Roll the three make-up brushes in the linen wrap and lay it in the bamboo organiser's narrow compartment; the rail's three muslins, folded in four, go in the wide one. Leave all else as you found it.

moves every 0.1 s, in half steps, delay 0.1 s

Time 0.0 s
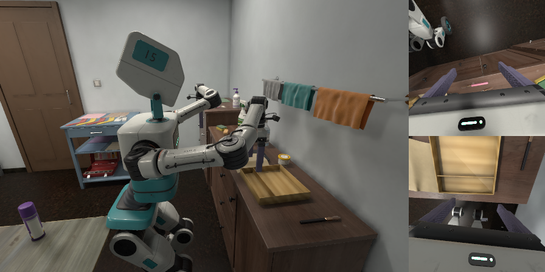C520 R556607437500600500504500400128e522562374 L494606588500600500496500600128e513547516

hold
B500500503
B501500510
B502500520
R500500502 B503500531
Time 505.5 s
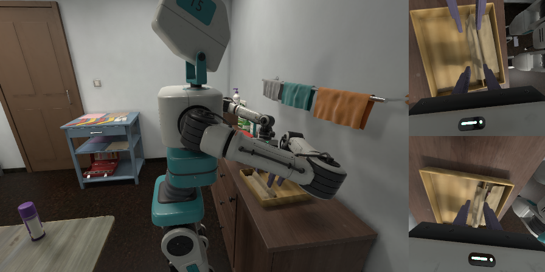C520 R581635436494595530402500480040e569565343 L574635465494595470402488483038e530561542

R501528506503502492500 L498528500500494480500
R500526504503500494500 L498528500499496488500
R498526500 L498524500499498494503
R500526500498502500500 L500516500500500498500
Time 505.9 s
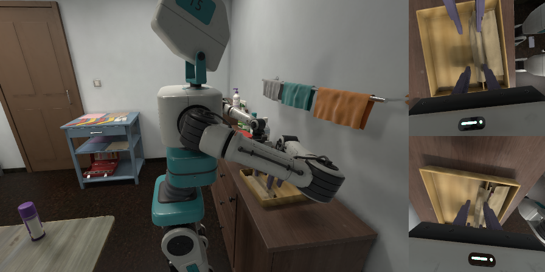C520 R581638437499595532402506481040e568566342 L574641464507595470402500479038e526563544

R500526500498502500500 L502506500
hold
R498526500 L502500500500500500503
hold
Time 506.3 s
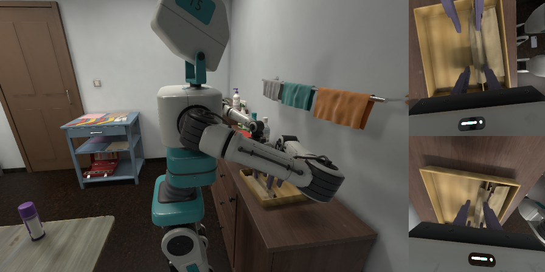C520 R581638437499595531402505481040e569566343 L574642464508595470402501479041e526564544

hold
hold
hold
L504502502
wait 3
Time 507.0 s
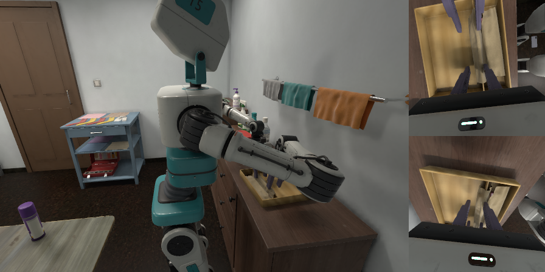C520 R581638437499595531402505481040e569566343 L574642464508595470402501479041e526564544

R498530500 L502504502
R498534500 L502506502
R498538500 L500506500
R498544500500500498500 L500506500500500498500
R504502500500500500500 L504500500500500500500
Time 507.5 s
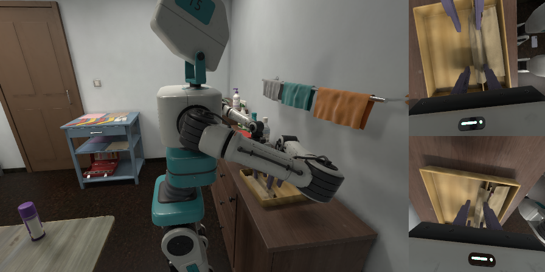C520 R581638437499595532402505481040e568567342 L574643464509595470402502479041e525564544

hold
hold
hold
hold
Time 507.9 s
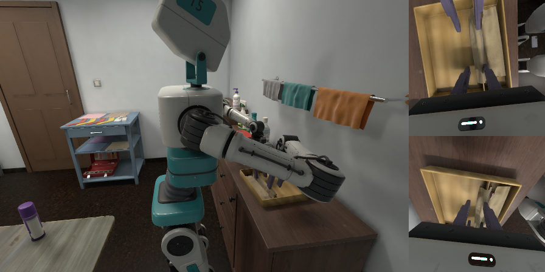C520 R582638437499595531402505481039e569567343 L574643465508595470402501479041e526564544

hold
R496500500500500498500
R492498501
R490500503
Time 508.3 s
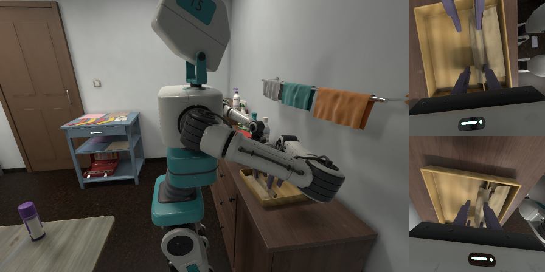C520 R581638437500595531402506481040e568566342 L574643465508595470402501479041e526564544

R492500501500500498500
R494500501
R498500500
hold
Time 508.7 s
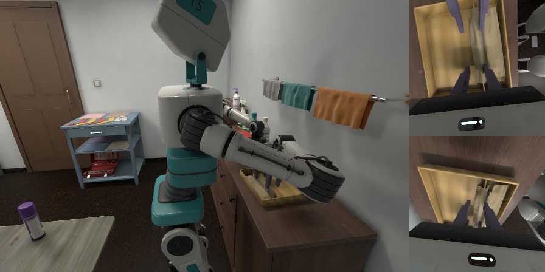C520 R579638438501595532402507481040e568567342 L574643465508595470402501479041e526564544

hold
R500502500
R500506500 L498502500
R500508500 L496504500500500498500
R502508500 L496504500
R502510500 L496502500
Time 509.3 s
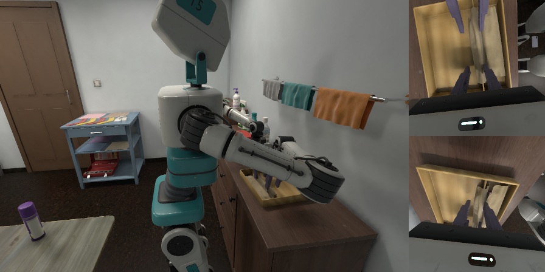C520 R579639437501595532402507481040e568567342 L574643465509595470402502479041e525564544

R500512500 L496502500500498500500
R500510500 L496504500
R500510500 L496504500
R498512500 L496504500
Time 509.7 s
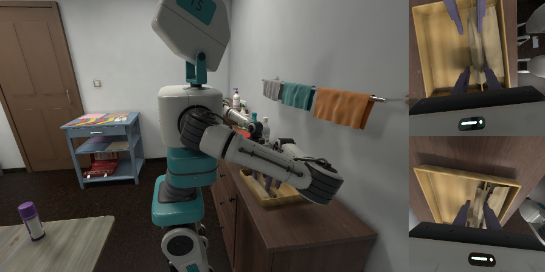C520 R580641438501595532402507481040e568568343 L573644464509595470402502478041e525564545

R498512500500500498500 L496502500
R496510500 L496502500
R496508500500502498500 L494502499
R494508499 L494502497
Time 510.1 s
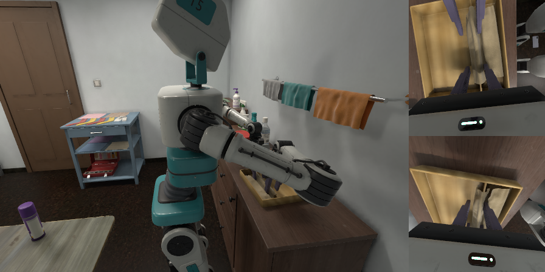C520 R579644437502595532402508482039e567570342 L572644464509595470402502478041e524565545

R492506497 L496504498
R492506497 L496504500
R494508499 L498504500
R494510499 L498504500
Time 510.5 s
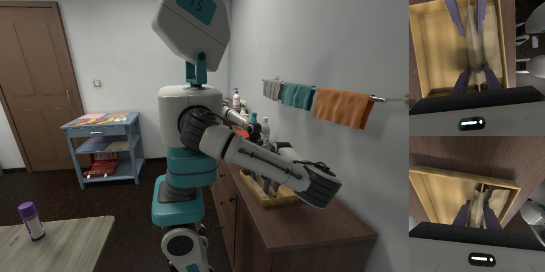C520 R578645437503595532402509482039e567570342 L571645464509595470402502478041e524565545

L498504500
R500500500 L500500500
R498500500
hold
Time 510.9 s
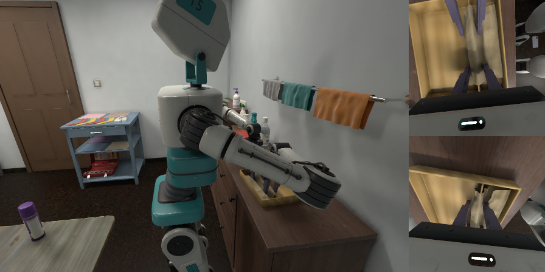C520 R578645437502595532402508482039e567570342 L571645464509595470402502478041e524565545

hold
hold
hold
R498502498 L500500500500500496500
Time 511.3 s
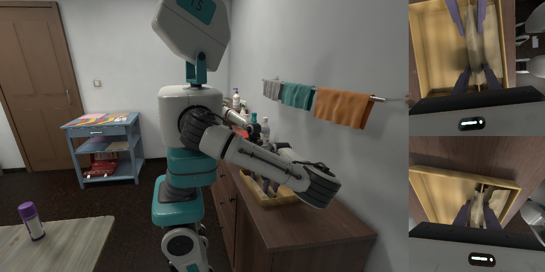C520 R577645437502595532402508482039e567570342 L571645464509595470402502478041e524565545

R498502498498500500500 L500500500499500494500
L500500500
R502502500 L504500500500500500500
R504502500 L506502501
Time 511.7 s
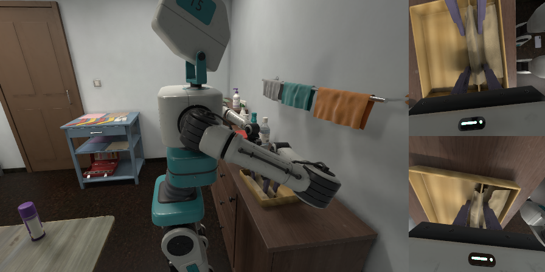C520 R577645437503595531402508482039e567570342 L571645464511595470403505478041e523565545

R506502501 L508500501
R508500501500500498500 L508500501
R508500501 L508502501
R508502503 L508500501
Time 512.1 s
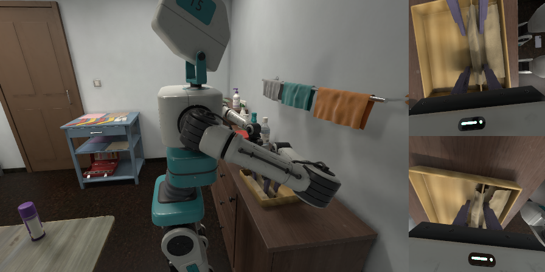C520 R578645437503595531402509482040e567570342 L573645464511595470402504478041e524565545

R508502503 L508500503
hold
R506502501 L504500500
hold
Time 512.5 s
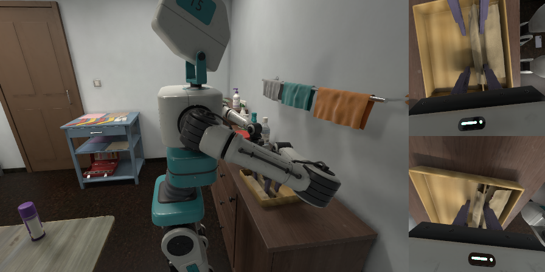C520 R579645437503595531402508482040e567570343 L574645464511595470403504478041e524565545

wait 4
L498500500
hold
hold
hold
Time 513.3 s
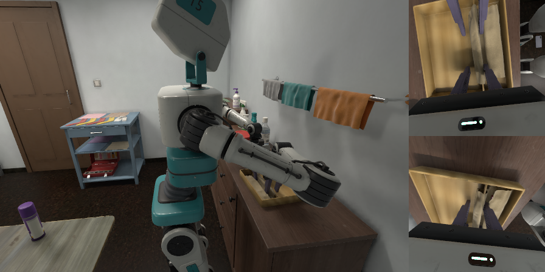C520 R579645437503595531402508482040e567570343 L574645464511595470402505478041e524565545

R504502500 L502500500
R506502503 L506500501
R506502503
R504500500500500500500
R502494500499498506500 L498492500499502506500
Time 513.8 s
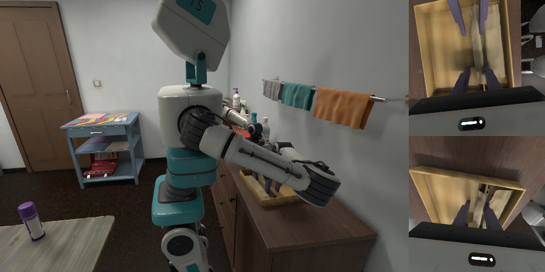C520 R580645437502595531402508482040e567570343 L575645465511595470403504478041e524565545

R498486500499496512503 L496484500498504514500
R498478500498494518500 L496480500498506518500
R498480500498492522510 L498480500498508522508
R498488500498492522500 L496488500497508524500
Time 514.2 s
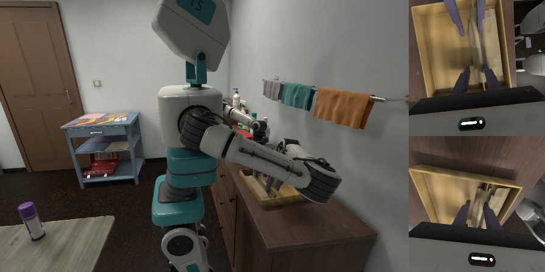C520 R580641437489595529403495478050e569568345 L574641465497595468402491483041e528563542

R494496499498492522506 L494496497497508524515
R490500499498492522500 L490500497498508522500
R486502496498494522500 L486502496498506522500
R484508496496496518500 L484508496498504518500
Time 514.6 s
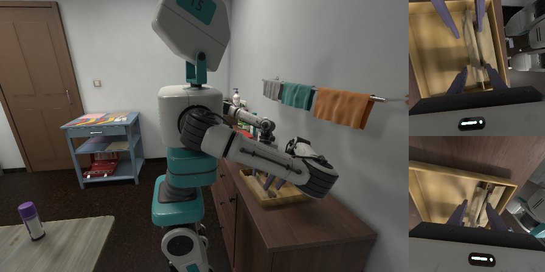C520 R577641437471592526406478473056e570569350 L572641464479592467404474488056e533564537

R484514498499496512500 L486512496499504510500
R486510498 L486508498500502504500
R488504497 L486502498
R486500496 L486500496500500500500
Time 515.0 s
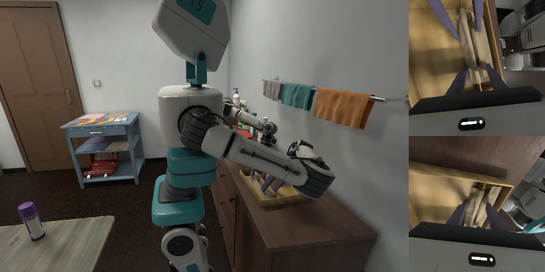C520 R574643436465590525408473471056e569571351 L569642463474591467406469490056e533566537

R486500496 L486500496
R492496497500498504500 L492498499500502504500
R498492500497498508500 L498492500499502508500
R502486502497496510500 L504486500499504510500
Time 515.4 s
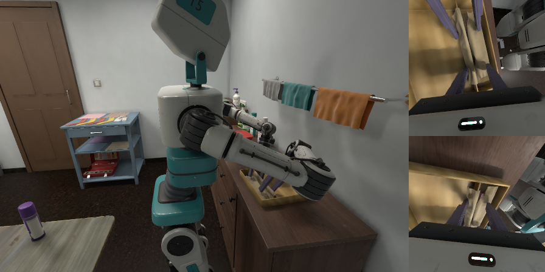C520 R572642436463590524409470471056e569571351 L567641463471590467406466491056e533566536

R504482500499496512500 L504484500499504512500
R504480500499496512500 L502482500499504512500
R500482500499496510500 L500482500499504508500
R498484500499498506500 L498484500499502506500
